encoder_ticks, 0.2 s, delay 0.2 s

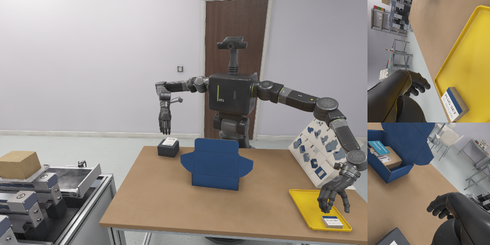R joints 44 79 -47 128 75 -56 12, 378 -268 202, 0 0 -100, 82 58 0, 71, tips 15 4 124, 21 90 125, 4 90 125, -12 91 122, -28 91 108. L joints 61 76 -90 54 158 -44 -133, 469 625 78, 48 26 -84, -49 87 0, 74, tips 15 -2 124, 21 -91 125, 4 -92 125, -13 -92 121, -27 -93 107. Torso joints 349. Base. Camera 1317 455 727, -78 -50 -37, -53 85 -3
2554,2952,1512,3505,2899,1410,2187,71,15,4,124,21,90,125,4,90,125,-12,91,122,-28,91,108,2746,2913,1026,2657,3846,1549,533,74,15,-2,124,21,-91,125,4,-92,125,-13,-92,121,-27,-93,107,349,0,0,2048

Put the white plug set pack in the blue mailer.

2554,2952,1512,3505,2899,1410,2187,72,15,4,124,21,90,125,4,90,125,-12,91,122,-28,92,108,2616,2859,1148,2586,3853,1545,487,75,15,-2,124,21,-91,125,4,-92,125,-13,-92,121,-27,-93,108,349,0,0,2048
